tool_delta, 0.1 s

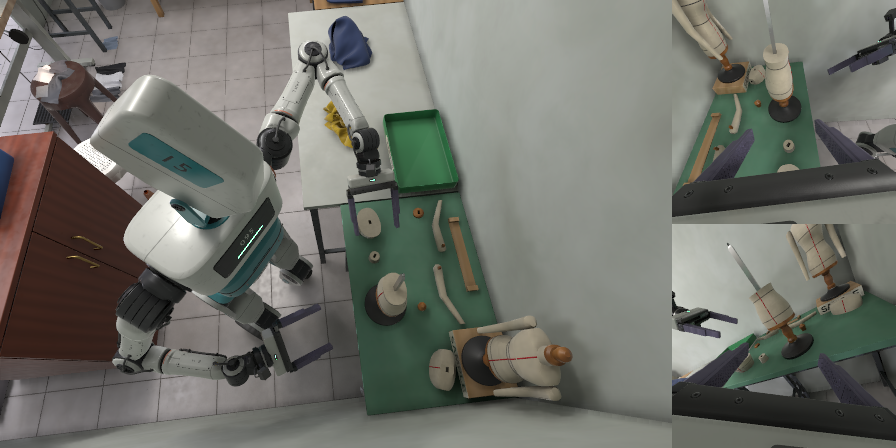R -62 1031 113, 88 18 45, 23 65 -72, 128. L 103 942 397, 14 70 -70, -98 0 -20, 112. Base. Camera 1950, -2 92 40, 100 2 0

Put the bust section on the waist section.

R500500500 L447499485501499498500 B500500500
